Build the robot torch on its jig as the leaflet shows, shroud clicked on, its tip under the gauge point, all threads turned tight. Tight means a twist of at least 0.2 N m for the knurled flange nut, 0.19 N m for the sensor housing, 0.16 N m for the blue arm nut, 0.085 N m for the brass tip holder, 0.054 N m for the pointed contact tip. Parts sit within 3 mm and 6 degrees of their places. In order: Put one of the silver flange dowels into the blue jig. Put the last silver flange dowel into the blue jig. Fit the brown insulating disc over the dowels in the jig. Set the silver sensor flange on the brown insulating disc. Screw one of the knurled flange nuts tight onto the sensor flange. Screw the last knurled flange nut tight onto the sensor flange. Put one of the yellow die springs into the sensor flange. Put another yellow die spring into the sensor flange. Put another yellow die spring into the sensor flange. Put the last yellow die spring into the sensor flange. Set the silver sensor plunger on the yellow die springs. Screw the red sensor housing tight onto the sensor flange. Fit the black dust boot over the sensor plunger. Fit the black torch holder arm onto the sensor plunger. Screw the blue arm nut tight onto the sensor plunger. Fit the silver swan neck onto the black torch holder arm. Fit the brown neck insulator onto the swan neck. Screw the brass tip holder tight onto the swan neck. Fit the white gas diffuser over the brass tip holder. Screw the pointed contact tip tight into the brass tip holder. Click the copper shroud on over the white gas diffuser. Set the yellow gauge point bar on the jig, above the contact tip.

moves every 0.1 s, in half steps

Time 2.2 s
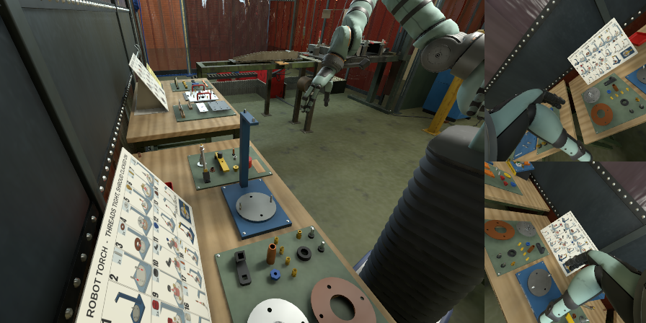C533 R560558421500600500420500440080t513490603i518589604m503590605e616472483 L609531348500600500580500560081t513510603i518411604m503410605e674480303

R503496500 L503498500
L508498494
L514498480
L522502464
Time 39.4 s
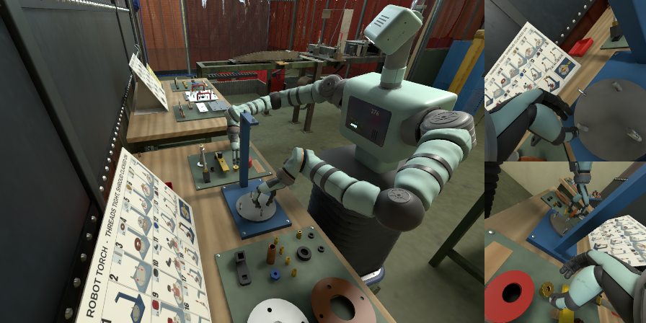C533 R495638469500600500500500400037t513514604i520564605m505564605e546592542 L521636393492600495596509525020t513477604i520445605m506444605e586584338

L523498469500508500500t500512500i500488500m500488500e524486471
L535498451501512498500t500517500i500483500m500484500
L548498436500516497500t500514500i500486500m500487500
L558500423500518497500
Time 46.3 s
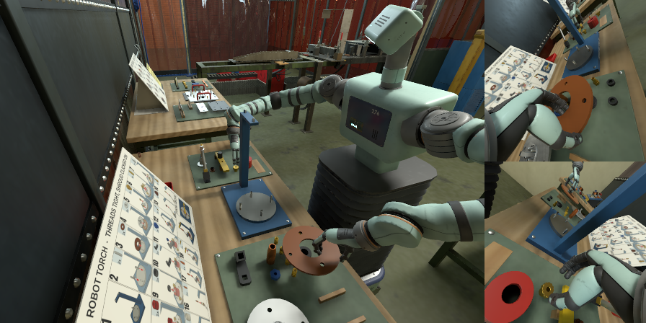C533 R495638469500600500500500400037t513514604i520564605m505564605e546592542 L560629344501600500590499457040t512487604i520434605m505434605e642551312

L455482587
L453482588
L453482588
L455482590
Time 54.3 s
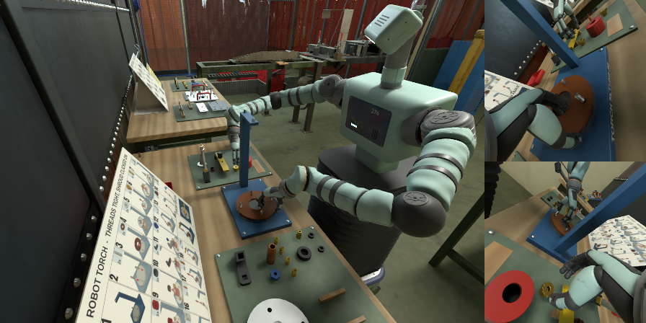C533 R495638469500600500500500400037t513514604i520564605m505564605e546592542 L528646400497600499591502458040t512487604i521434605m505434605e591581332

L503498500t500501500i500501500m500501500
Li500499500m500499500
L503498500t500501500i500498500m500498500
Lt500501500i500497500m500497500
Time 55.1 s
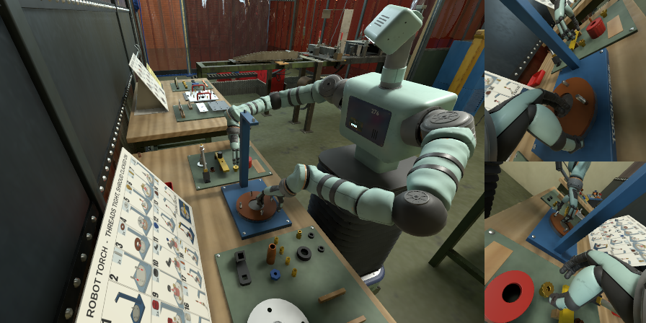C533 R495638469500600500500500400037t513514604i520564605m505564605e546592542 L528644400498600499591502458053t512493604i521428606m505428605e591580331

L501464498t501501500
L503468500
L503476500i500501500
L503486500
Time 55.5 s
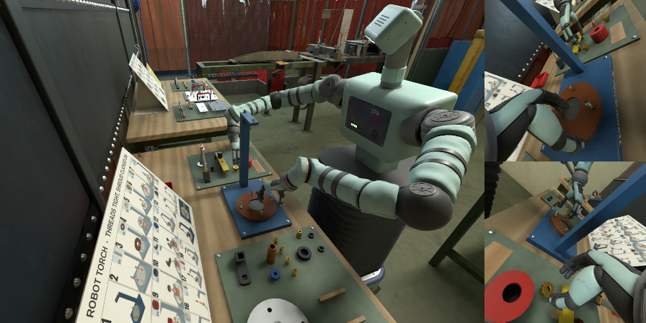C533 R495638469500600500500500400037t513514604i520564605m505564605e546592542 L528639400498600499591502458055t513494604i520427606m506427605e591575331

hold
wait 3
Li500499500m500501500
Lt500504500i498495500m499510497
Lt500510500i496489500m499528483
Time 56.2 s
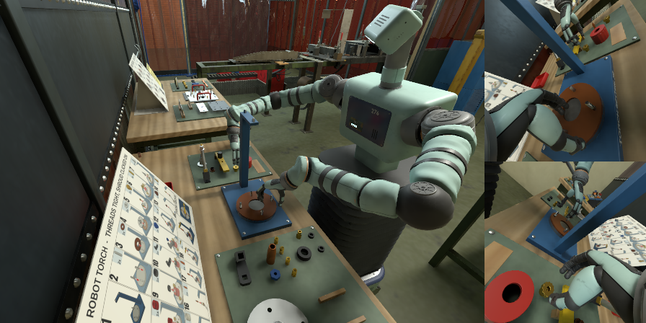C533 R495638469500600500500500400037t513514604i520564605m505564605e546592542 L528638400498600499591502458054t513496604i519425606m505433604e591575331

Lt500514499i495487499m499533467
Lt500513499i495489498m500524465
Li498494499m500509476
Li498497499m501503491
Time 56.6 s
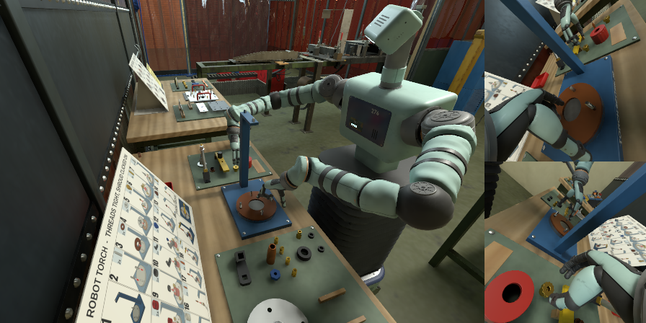C533 R495638469500600500500500400037t513514604i520564605m505564605e546592542 L528638400498600499591502458060t513510603i514412604m505463568e591575331

Lm501501494
hold
R501502498 L502496491500498500500t500492500i499506501
R503512497 L502496476500494500500t500488497i499511497m500500499
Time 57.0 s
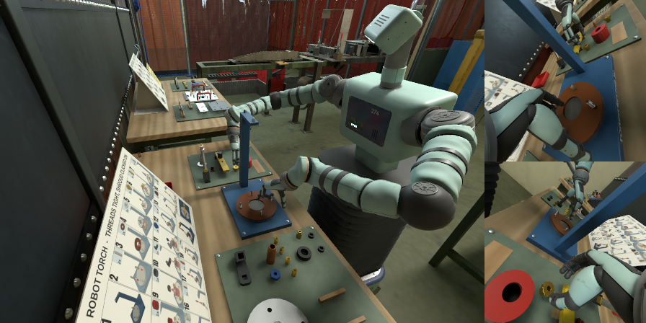C533 R495639469500600500500500400037t513514604i520564605m505564605e546592542 L528638399498600499591502458058t513509604i513413604m505463563e591574330

R503524497502500501500 L501496454500490500500t500485491i500511495
R503534497 L500494433500486500500t500487487i500511488
R503534497 L502494416500480500500t500489490i500511489
R503528500 L500492402500476500500t501489494i501510492
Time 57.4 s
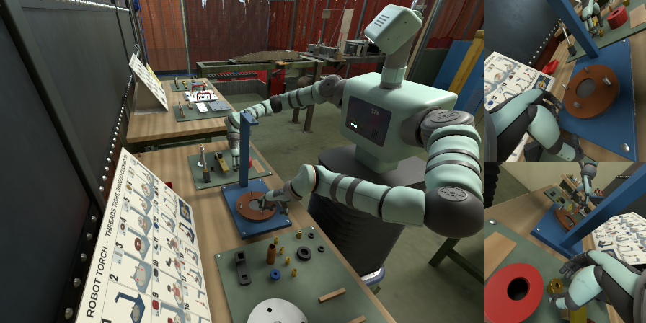C533 R495646468500600500500500400037t513514604i520564605m505564605e547596540 L528637385498600499595502469032t513491593i513430594m505463563e598572324

R503518500 L500492396500476500500t501490498i501510497
L501494395501476498500t501489499i501510499
L499492393501474498500t500498500i500501500
L498492395500474500500t500498499i501503499m500500498
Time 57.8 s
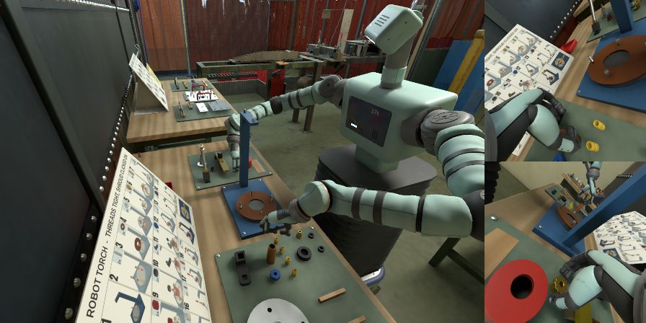C533 R495649468500600500500500400037t513514604i520564605m505564605e547597539 L527636359499600500599501490017t514480591i514439591m505463563e609568318

L500492396498476499500t500503500i501504500m499500500e530480486
L500492396498476499500t500500499m500500501e524480489
L498492395500474500500t500497500i500503501m500500501e522486492
L498492395500474500500e518490494
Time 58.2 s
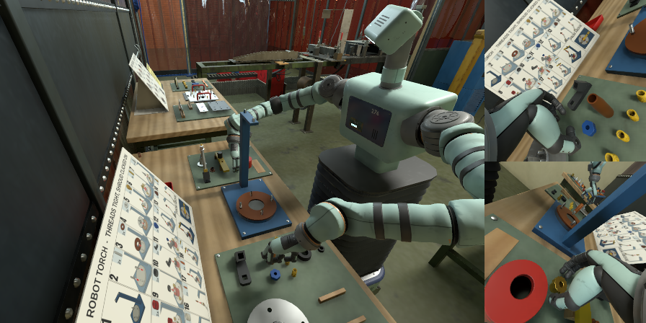C533 R495649468500600500500500400037t513514604i520564605m505564605e547597539 L527635335500600500600500509014t514480590i515444592m505464563e616564315

L501492395500476500500t500497500i500503499m500500499e511492496
L501492395500476500500t500499500i500500499m500500499
L500490402500476500500i500502499
L500492412498478499500i500499500m500500501
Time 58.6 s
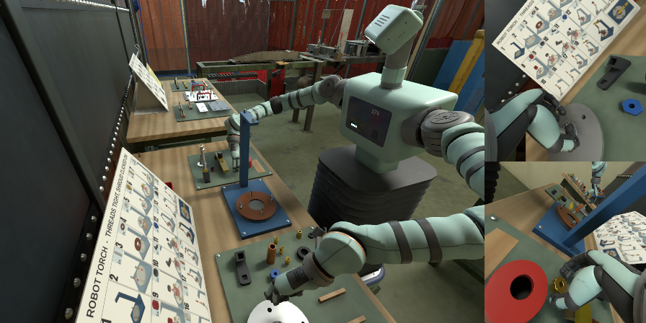C533 R495649468500600500500500400037t513514604i520564605m505564605e547597539 L527634315500600501597500525011t514478590i515445591m505464562e618562314

L499494429497482500500i500499501m500500501
L499494450499488502500
L501496470500492500500
hold
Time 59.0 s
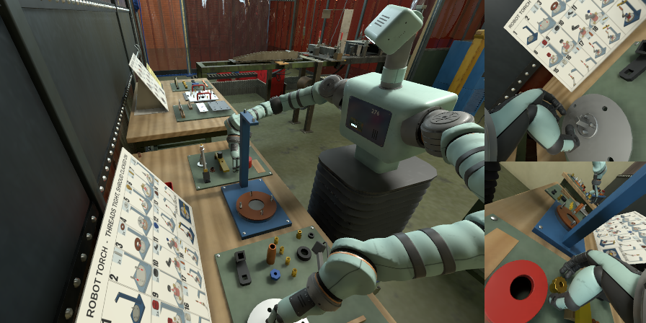C533 R495649468500600500500500400037t513514604i520564605m505564605e547597539 L526633303500600501594499535012t514478590i515444592m505464563e618563314

Lt501499500
hold
L502496501
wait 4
L502496504
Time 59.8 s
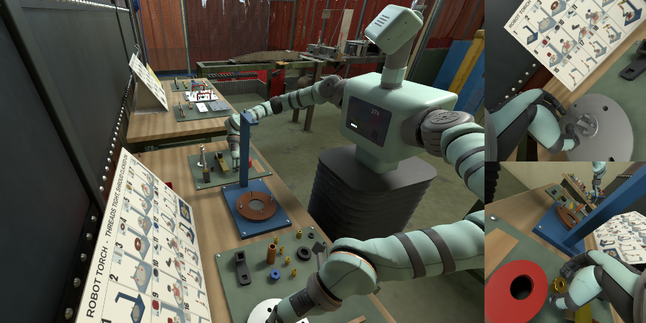C533 R495649468500600500500500400037t513514604i520564605m505564605e547597539 L526633303500600501594499535011t515477590i515444592m505464563e618563315

hold
hold
hold
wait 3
L494506501499502502500
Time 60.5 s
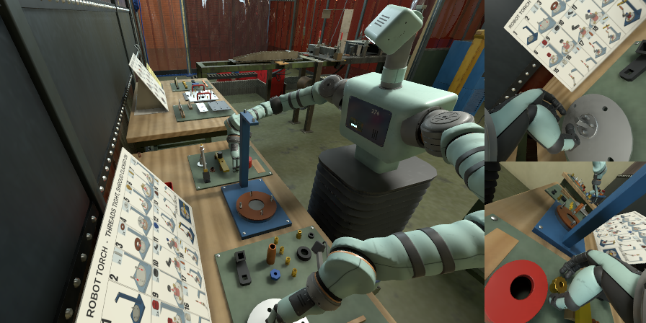C533 R495649468500600500500500400037t513514604i520564605m505564605e547597539 L526633303500600500594500535011t515477590i515444592m505464563e618563315

L489516501
L492528501497502500500
L497536500
L502532501
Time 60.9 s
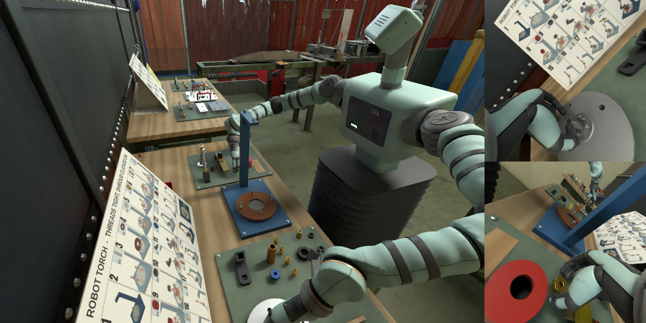C533 R495649468500600500500500400037t513514604i520564605m505564605e547597539 L524641303500600499594500534011t515477590i515444592m505464563e615567316

L503524503
L502512501
hold
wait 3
Lt500496500i500505500
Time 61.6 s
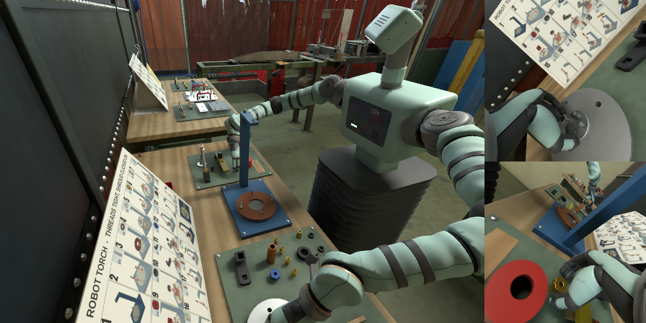C533 R495649468500600500500500400037t513514604i520564605m505564605e547597539 L524644303500600499594500534011t515477590i515444592m505464563e614570316

hold
Lt500496500i501505500
Li501505500
Lt500498500i501505500
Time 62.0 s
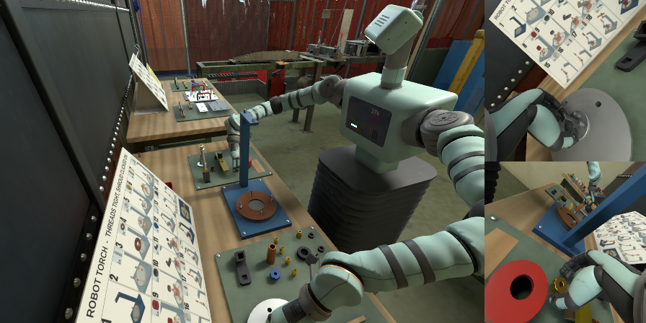C533 R495649468500600500500500400037t513514604i520564605m505564605e547597539 L524644303500600499594500534004t515473591i515449592m505464563e614570316

Lt500502500i501505500
Lt499503500i500505500
Lt500499499i500502498
Lt501494497i501505496m500500498
Lt501489496i502508494m500500497
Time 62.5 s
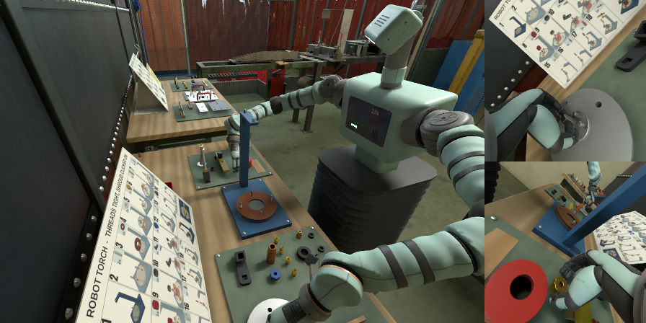C533 R495649468500600500500500400037t513514604i520564605m505564605e547597539 L524644303500600499594500534003t514474590i516454592m505464563e614570316

L503492503t501490495i502509494
L503488503t501490496i501510495m500500497
L502480501t501490495i501511494m500500497
L502472501
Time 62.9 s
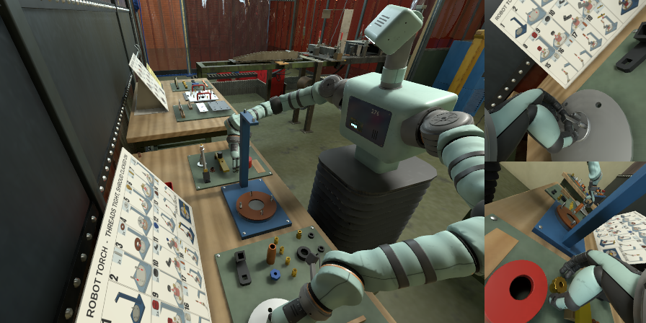C533 R495649468500600500500500400037t513514604i520564605m505564605e547597539 L524642303500600499594500534001t515472590i516454592m505463558e615569316

L502462510m500500497
L501450521
L499448543
L497454570m500500498e493474502
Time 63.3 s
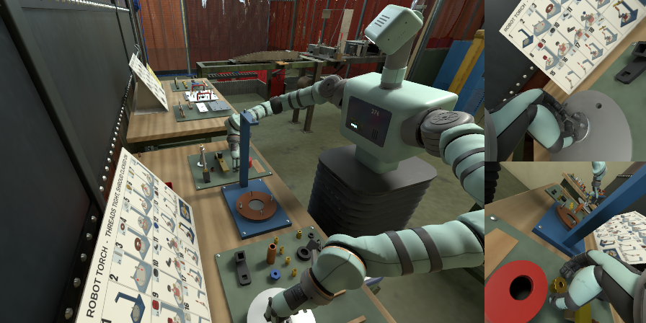C533 R495649468500600500500500400037t513514604i520564605m505564605e547597540 L524635306500600499594501534001t514472591i515454592m505463556e616564315

L496460590e486478504
L494462599e482486506
L493466600m500499498e474492510
L494468601e469490513
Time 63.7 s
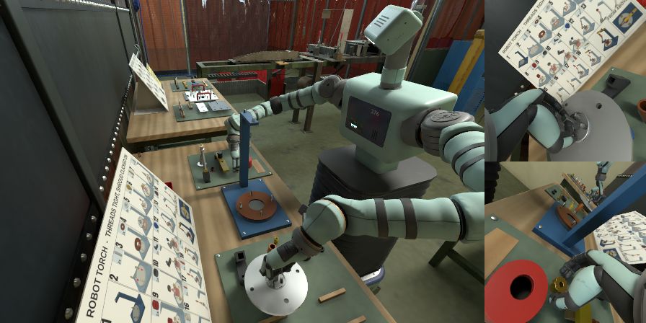C533 R495649468500600500500500400037t513514604i520564605m505564605e547597540 L522627328500600499594501534001t514472591i515454592m505463554e613560316

L496474603
L496480603
L493482603
L493482603
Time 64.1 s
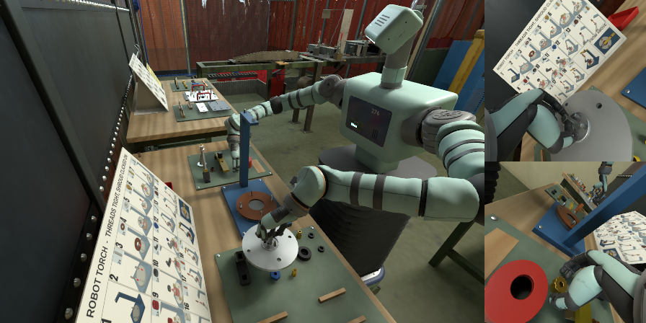C533 R495649468500600500500500400037t513514604i520564605m505564605e547597539 L521623350500600499594501534002t514472591i515454592m505462553e605560320

L494482601
L494482601
L496482603e438494545
L496482603e438492550
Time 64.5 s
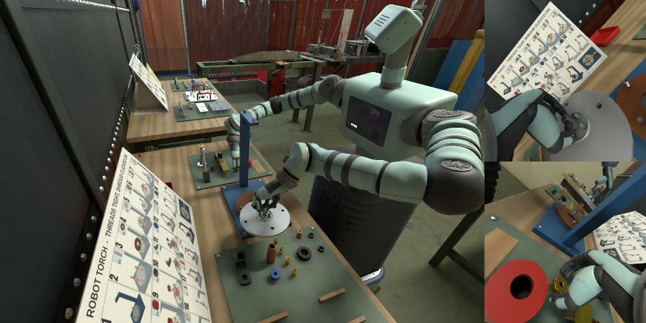C533 R495649468500600500500500400037t513514604i520564605m505564605e547597540 L519620373500600499594501534002t514472591i515454592m505462553e592559328

L496482600e440494557
L494480599e442494561
L497484596503500500500e446494562
L497486586
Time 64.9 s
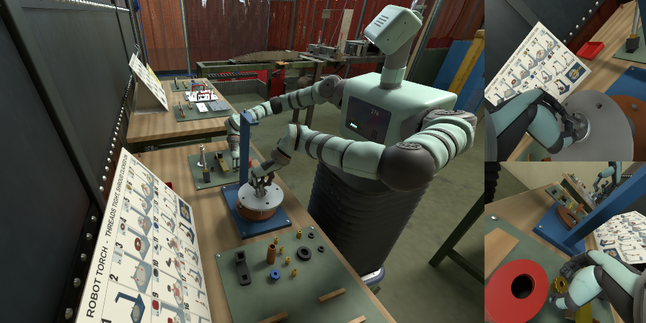C533 R495649468500600500500500400037t513514604i520564605m505564605e547598540 L517618393500600499594500534002t514472591i515454592m505462553e579558341

L498492563
L501506537
L503510515
hold
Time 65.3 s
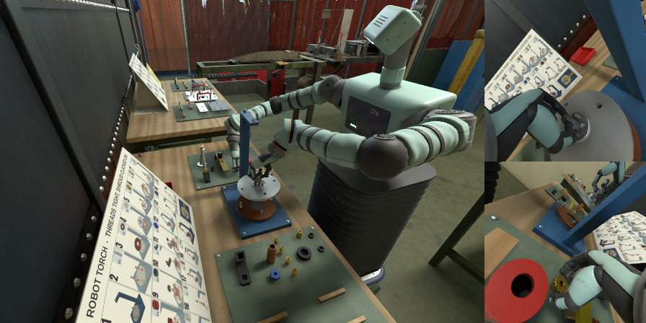C533 R495649468500600500500500400037t513514604i520564605m505564605e547597540 L516619405500600500594500534002t515472591i515454592m505462553e574559349

hold
hold
hold
hold
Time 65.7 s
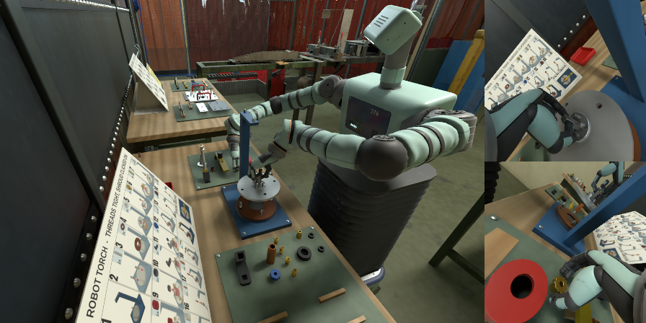C533 R495649468500600500500500400037t513514604i520564605m505564605e547597540 L516619405500600500594500534002t515472591i515454592m505462553e574559349

hold
hold
L504494495
hold
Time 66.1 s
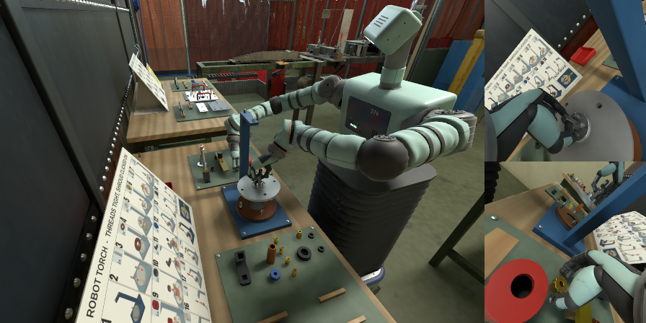C533 R495649468500600500500500400037t513514604i520564605m505564605e547597540 L516619405500600500594500534002t515472591i515454592m505462553e574559348

hold
hold
hold
hold
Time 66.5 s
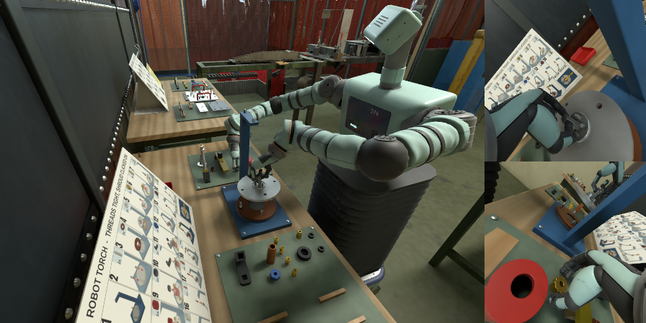C533 R495649468500600500500500400037t513514604i520564605m505564605e547597540 L516619405500600500594500534002t515472591i515454592m505462553e575559348

hold
L503496500500500503500
L501498498501502506500
L501498498502502507500
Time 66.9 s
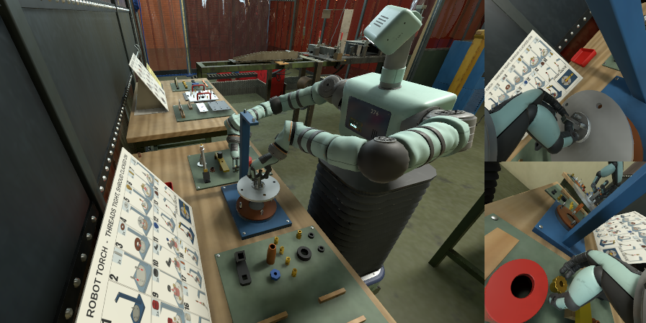C533 R495649468500600500500500400037t513514604i520564605m505564605e547597540 L516619405498600500594502533002t515472591i515454592m505462553e575559348

L501500498502502507500
L501514498
L501528498500500503500
L501534498
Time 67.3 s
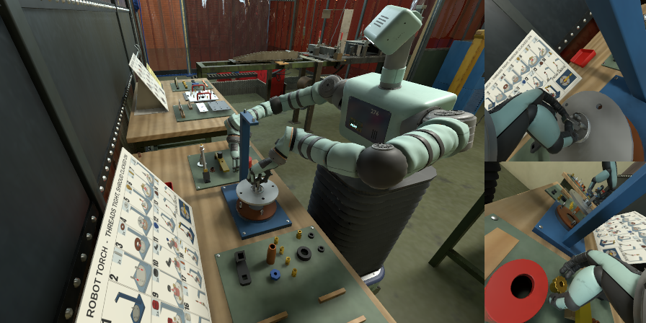C533 R495649468500600500500500400037t513514604i520564605m505564605e547597540 L516625405494600501594505533002t515472591i515454592m505462553e575563347

L504536498
L504530498
L504524498
L503510500
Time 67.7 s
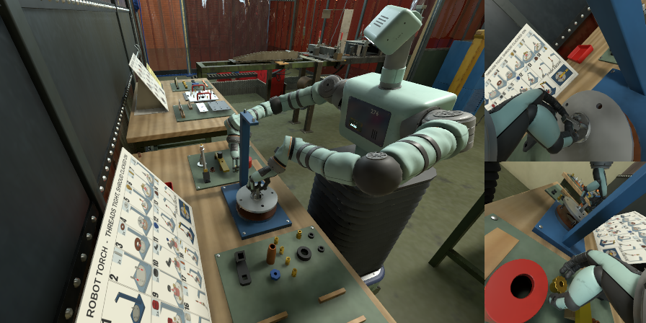C533 R495649468500600500500500400037t513514604i520564605m505564605e547597540 L516632404494600501594505533002t515472591i515454592m505462553e575568348

hold
hold
hold
hold
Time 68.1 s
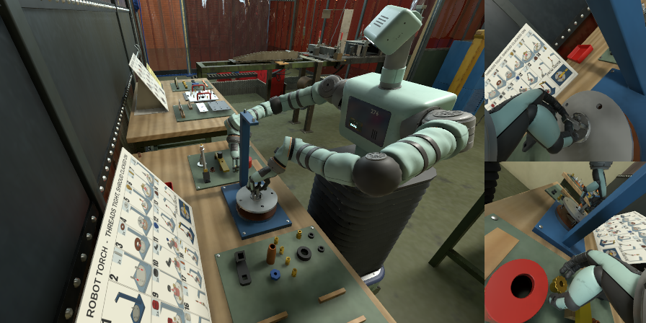C533 R495649468500600500500500400037t513514604i520564605m505564605e547597540 L516632405494600501594505533002t515472591i515454592m505462553e575569348

hold
hold
hold
L504496498
L504498498503500500500
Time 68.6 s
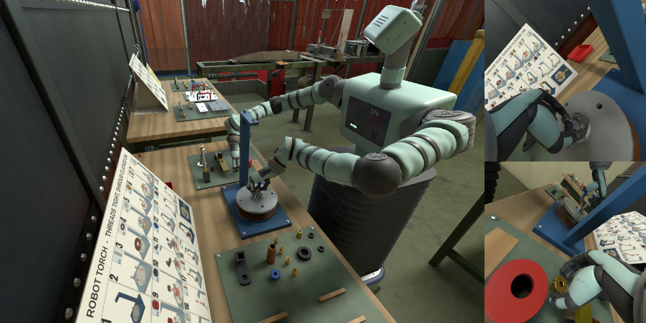C533 R495649468500600500500500400037t513514604i520564605m505564605e547597540 L516632404494600501594505533002t515472591i515454592m505462553e575569348

L503500500504500501500
L503502500
L503504500
L503504500
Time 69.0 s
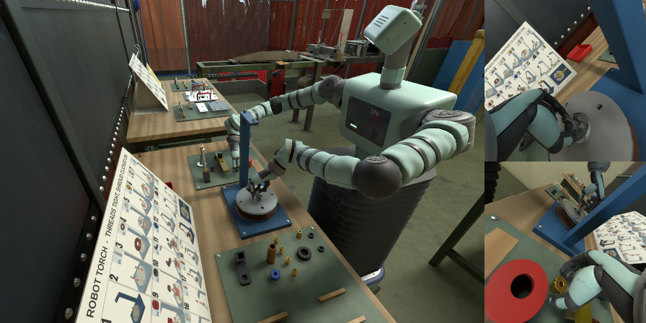C533 R495649468500600500500500400037t513514604i520564605m505564605e547597540 L516634405494600503594505533002t515472591i515454592m505462553e575570347

L503502500
hold
L504496498
hold
hold
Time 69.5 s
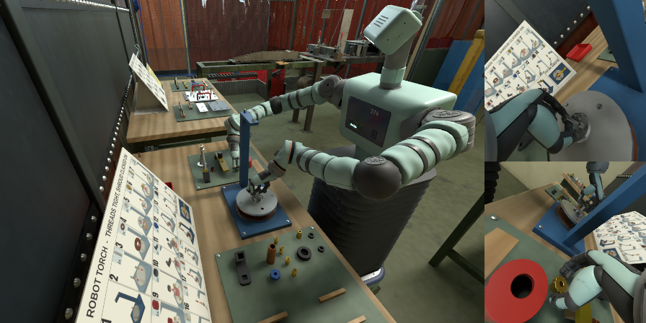C533 R495649468500600500500500400037t513514604i520564605m505564605e547597540 L516635405494600503594505533002t515472591i515454592m505462553e576571347

hold
L503496500
L503500500
L503502500
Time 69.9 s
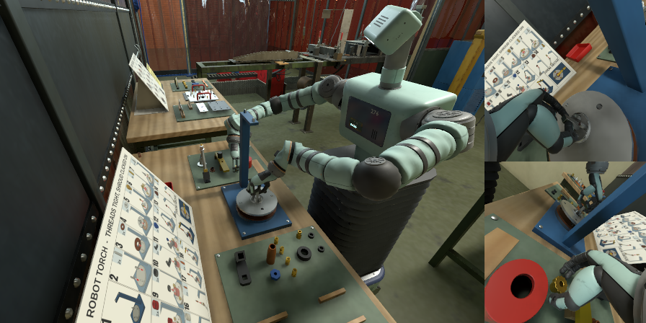C533 R495649468500600500500500400037t513514604i520564605m505564605e547597540 L516636405494600503594505533002t515472591i515454592m505462553e575572348

L503502500
L503504500
L503504500
L503502500
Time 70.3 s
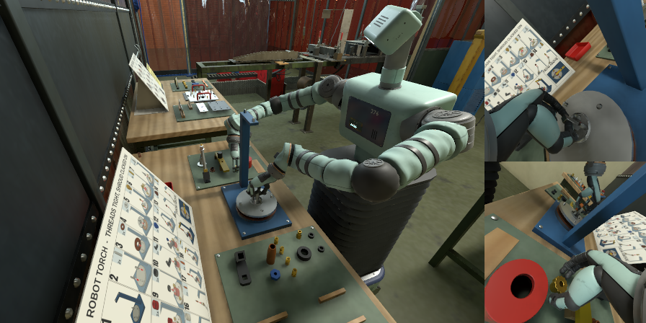C533 R495649468500600500500500400037t513514604i520564605m505564605e547597540 L516638405494600503594505533002t515472591i515454592m505462553e575573348

hold
L503496500
L503496500500498500500
hold
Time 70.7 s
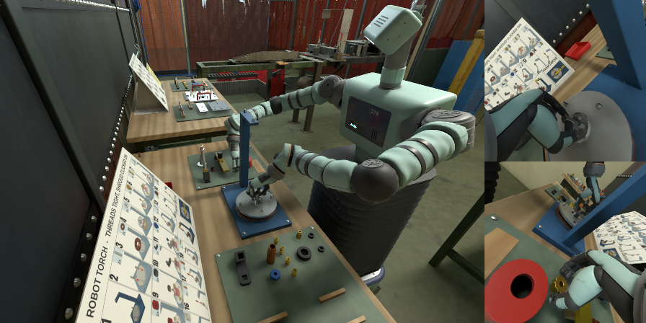C533 R495649468500600500500500400037t513514604i520564605m505564605e547597540 L516638405494600503594505533002t515472591i516454592m505462553e575573348

L503496497500502500500
hold
L504496498500500500500
L504496501500498500500
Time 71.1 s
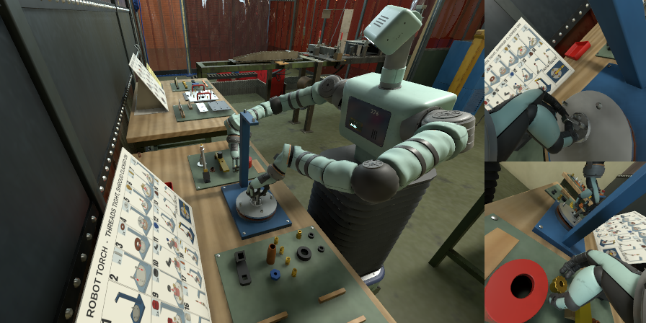C533 R495649468500600500500500400037t513514604i520564605m505564605e547597540 L516639404494600503594505533002t515472591i516454592m505462553e576574348

hold
L503496500
L501496498500502500500
hold
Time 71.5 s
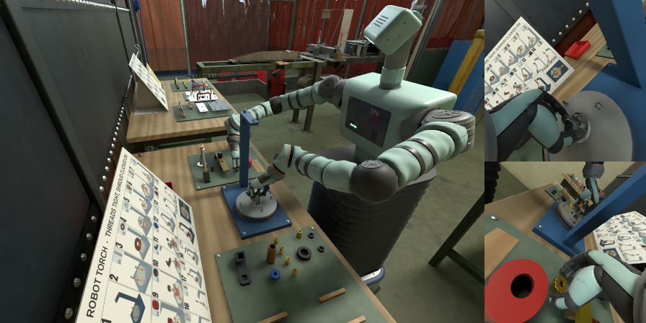C533 R495649468500600500500500400037t513514604i520564605m505564605e547597540 L516639405494600502594504533002t515472591i516454592m505462553e575574348

L504494498502498501500
L504496498
L503500500499500502500
L503500500
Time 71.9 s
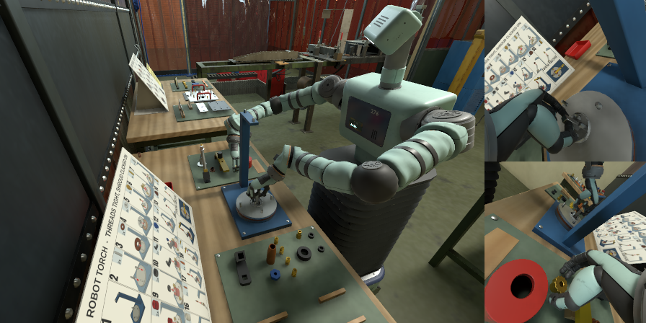C533 R495649468500600500500500400037t513514604i520564605m505564605e547597540 L516640405494600503594505534002t515472591i516454592m505462553e575575348

L503498500
hold
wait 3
L503494500
hold
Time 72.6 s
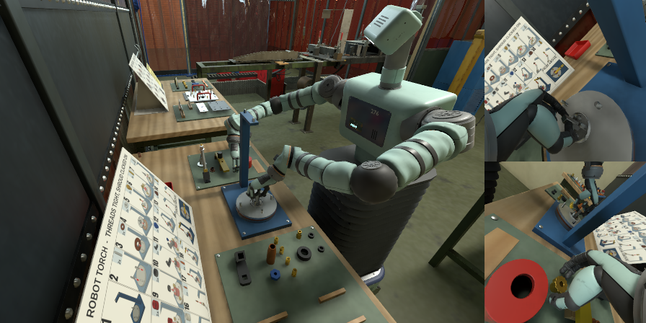C533 R495649468500600500500500400037t513514604i520564605m505564605e547597540 L516640405494600502594505533002t514472590i516454592m505462553e575575349

hold
hold
Rt500505500i500495500m500496500 L501498498t500493497i501507496
Rm500495500 Lt500499499i500501499
Rt500505500i500495500m500495500 Lt500501500i500499500
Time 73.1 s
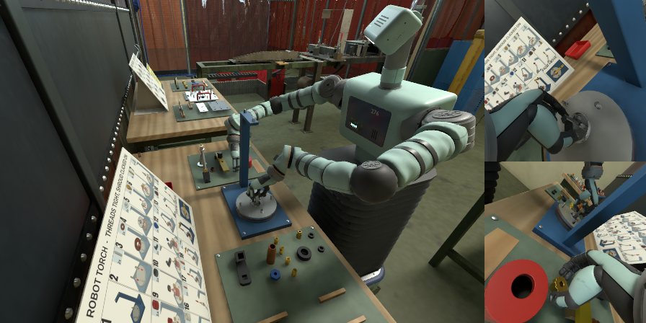C533 R495649468500600500500500400031t513517604i520561605m505561605e547597540 L516640405494600502594505533002t514473590i515454592m505462553e575575349

Rt500504500i500495500m500495500 Lt500502500i500498500
Rt500504500i500495500m500495500 L504496498t500502500i500498500
Ri500495500m500495500 Lt500503500i500497500
Rt500504500i500495500m500495500 Lt500507500i499491500m500501503
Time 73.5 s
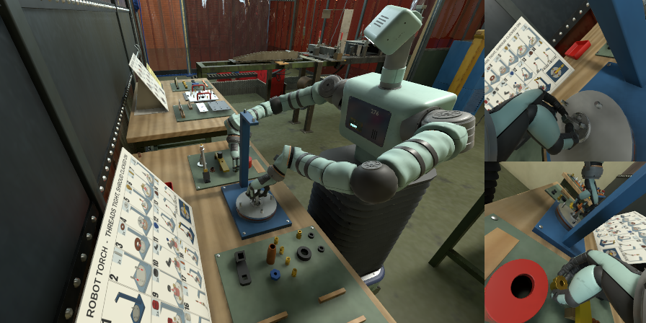C533 R495649468500600500500500400021t513521604i520555606m505555605e547597540 L516640405494600502594505533007t514476590i515451592m505462553e576575348

Rt500499500i500494500m500499500 Lt500504500i499492499m500500505
Rt500506499i500497499m500498499 Lt500501500m500500505
Rt501514496i499495497m500495497 Lm500500505
Rt501517495i499495497m500494497 Lm500500505
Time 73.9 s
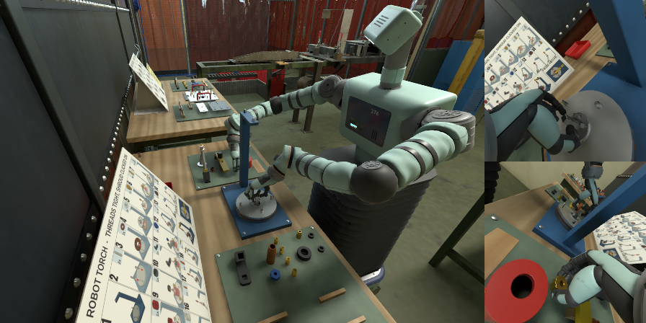C533 R495649468500600500500500400019t513522604i520554605m505554605e547597540 L516640405494600502594505533013t514478591i514444591m505463559e576575348

Rt501514496i499495498 Lm500501504
Ri499493498m499494498
R503492500i499492498 Lm500500501
R503488500
